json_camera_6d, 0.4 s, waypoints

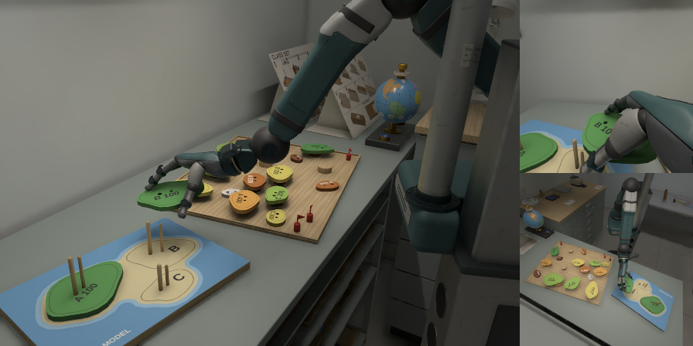R -188 50 909, -60 80 -8, -70 -47 53, 94, tips 14 -8 124, 21 95 126, 4 107 125. Base. Camera 541, 3 -91 -40
{"arm": {"position": [-0.188, 0.050, 0.909], "rotation": [-0.384, -0.378, -0.843, -0.703, -0.472, 0.532], "gripper": 0.094, "thumb": [0.014, -0.008, 0.124], "index": [0.021, 0.095, 0.126], "middle": [0.004, 0.107, 0.125]}, "base": [0.000, 0.000, 0.000]}

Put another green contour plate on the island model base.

{"arm": {"position": [-0.205, 0.072, 0.857], "rotation": [-0.295, -0.464, -0.835, -0.715, -0.473, 0.515], "gripper": 0.080, "thumb": [0.013, 0.002, 0.126], "index": [0.021, 0.094, 0.127], "middle": [0.005, 0.095, 0.126]}, "base": [0.000, 0.000, 0.000]}
